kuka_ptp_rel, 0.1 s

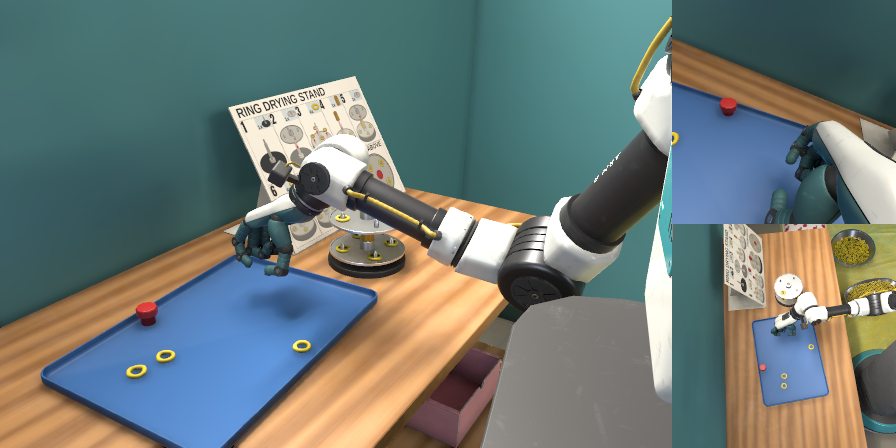R joints 21 23 92 28 -70 23, 568 -331 66, 8 30 -95, 96 -28 -1, 18, tips 17 24 107, 17 70 107, 7 43 74, -10 40 66, -21 39 59. Torso joints 356. Base. Camera 137 380 502, 36 -85 -39, -92 -39 0

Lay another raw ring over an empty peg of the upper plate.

PTP_REL {A1 1.07, A2 -2.19, A3 -1.67, A4 1.05, A5 0.60, A6 -2.39}
GRIP(18.0)
